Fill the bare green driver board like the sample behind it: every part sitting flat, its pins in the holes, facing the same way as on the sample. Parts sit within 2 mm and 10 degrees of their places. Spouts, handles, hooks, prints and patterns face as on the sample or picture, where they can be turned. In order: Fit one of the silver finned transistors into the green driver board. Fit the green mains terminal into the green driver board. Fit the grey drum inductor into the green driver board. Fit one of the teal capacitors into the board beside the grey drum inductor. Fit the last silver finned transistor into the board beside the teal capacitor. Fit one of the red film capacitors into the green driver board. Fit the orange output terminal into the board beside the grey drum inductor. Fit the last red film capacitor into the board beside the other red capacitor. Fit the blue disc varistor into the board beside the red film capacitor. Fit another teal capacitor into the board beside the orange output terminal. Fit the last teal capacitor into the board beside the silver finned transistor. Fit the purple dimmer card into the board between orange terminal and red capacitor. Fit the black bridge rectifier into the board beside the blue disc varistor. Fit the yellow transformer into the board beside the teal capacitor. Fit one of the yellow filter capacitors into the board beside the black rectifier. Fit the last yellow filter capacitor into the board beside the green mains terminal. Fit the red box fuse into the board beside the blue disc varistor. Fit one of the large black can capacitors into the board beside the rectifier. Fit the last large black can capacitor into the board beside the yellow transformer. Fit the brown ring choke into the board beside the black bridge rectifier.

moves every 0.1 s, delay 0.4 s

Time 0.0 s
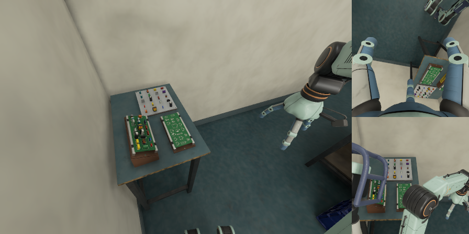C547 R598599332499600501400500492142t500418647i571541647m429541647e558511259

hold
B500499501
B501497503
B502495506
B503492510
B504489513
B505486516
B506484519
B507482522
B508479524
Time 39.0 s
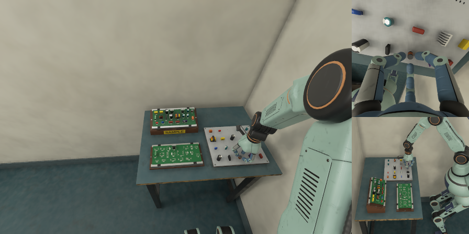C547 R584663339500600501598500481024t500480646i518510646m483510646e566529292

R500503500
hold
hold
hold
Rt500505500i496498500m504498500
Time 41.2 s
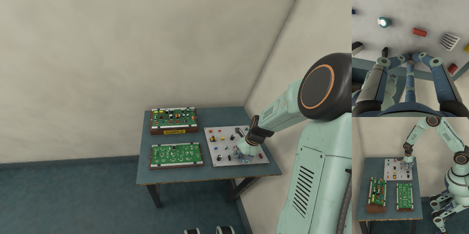C547 R584667339500600501598500481009t500488646i511507646m489506646e567531295

R500487500
R500487500
R500489500
R500494500
hold
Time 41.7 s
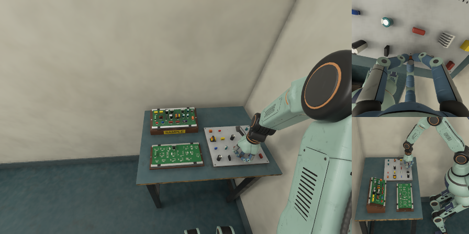C547 R584663339500600501598500481009t500488646i511507646m489506646e567530293

R500499501
hold
R500500500
hold
hold
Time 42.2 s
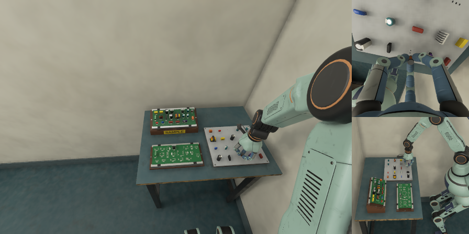C547 R584660339500600501598500481009t500488646i511507646m489506646e566527290

R498500500500498500500
R494499501500495500500
R485498504500488500500
R474498507500479500500
R462499510500469500500
R452500512500462500500
R446500514500457500500
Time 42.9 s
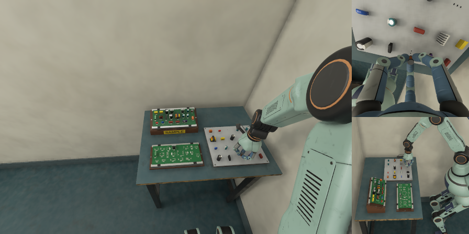C547 R583659340500600501599500484009t500488646i511507646m489506646e565527290

R444500515500455501500
R444500515500455501500
R445500514500456501500
R451500512500460501500
R458501511500466501500
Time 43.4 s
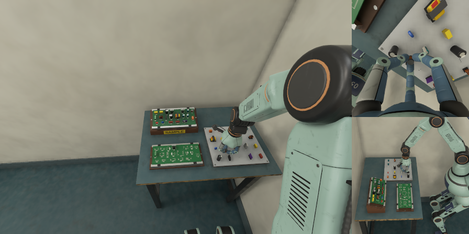C547 R561659345500600500590500544009t500488646i511507646m489506646e556528292

R470503508500476501500
R481504505500485501500
R491503502500493501500
hold
R500501500
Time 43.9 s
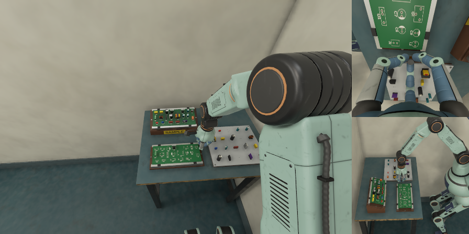C547 R536659352500600500538500592009t500488646i511507646m489506646e544531296

R501500500501500500500
hold
R500500500500500500500
hold
Ri490493494m510495495
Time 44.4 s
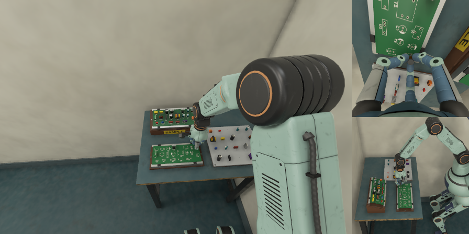C547 R528660354499600500519500598009t500488646i511507646m489506646e542533297

hold
hold
R500501500
R500502500500500501500
R500503500
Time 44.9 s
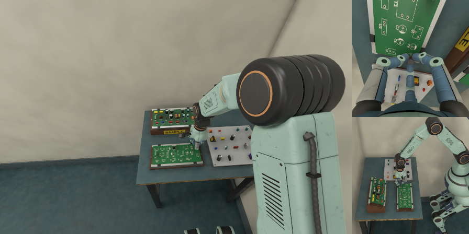C547 R528660354499600500519500598009t500488646i511506646m489506646e542533297

R500503500499500501500
R501503500
R501503500
R500503500
R500503500
